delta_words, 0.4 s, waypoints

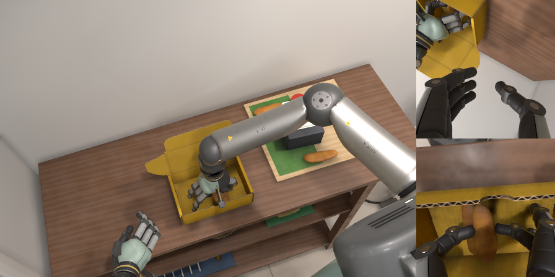R -49 1206 520, -1 100 0, -95 -1 -31, 28, tips 0 -25 129, 23 77 146, 0 21 131, -23 78 145. L -243 1017 353, -3 50 87, -85 44 -28, 31, tips 0 25 145, 23 -23 146, 0 -23 146, -23 -23 146. Base. Camera 1226, -5 86 51, 100 6 0

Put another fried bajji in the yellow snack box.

R up 4 open 4t500497500i500500500m500502500r500501500 L right 0t500500500i500500500m500500500r500500500 B500500500
